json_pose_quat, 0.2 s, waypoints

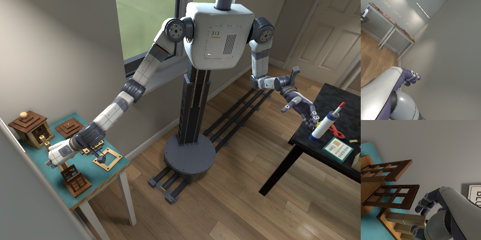R 425 -750 96, -48 -44 -76, 63 -77 5, 26, tips 15 27 124, 24 68 125, 6 67 125, -10 40 66, -22 39 60. L 528 206 319, 69 -71 -13, -72 -69 -1, 96, tips 15 12 123, 21 -106 124, 4 -106 125, -13 -107 122, -28 -104 102. Base. Camera 971 -423 815, -68 21 -70, 22 97 8
{"right": {"position": [0.425, -0.750, 0.096], "rotation": [0.139, 0.887, 0.307, -0.316], "gripper": 0.026, "thumb": [0.015, 0.027, 0.124], "index": [0.024, 0.068, 0.125], "middle": [0.006, 0.067, 0.125], "ring": [-0.010, 0.040, 0.066], "little": [-0.022, 0.039, 0.060]}, "left": {"position": [0.528, 0.206, 0.319], "rotation": [0.254, 0.692, -0.297, 0.607], "gripper": 0.096, "thumb": [0.015, 0.012, 0.123], "index": [0.021, -0.106, 0.124], "middle": [0.004, -0.106, 0.125], "ring": [-0.013, -0.107, 0.122], "little": [-0.028, -0.104, 0.102]}, "base": [0.000, 0.000, 0.000]}

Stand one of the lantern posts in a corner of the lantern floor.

{"right": {"position": [0.425, -0.750, 0.098], "rotation": [0.139, 0.887, 0.311, -0.311], "gripper": 0.017, "thumb": [0.015, 0.031, 0.124], "index": [0.024, 0.063, 0.126], "middle": [0.006, 0.063, 0.126], "ring": [-0.010, 0.040, 0.065], "little": [-0.021, 0.039, 0.060]}}
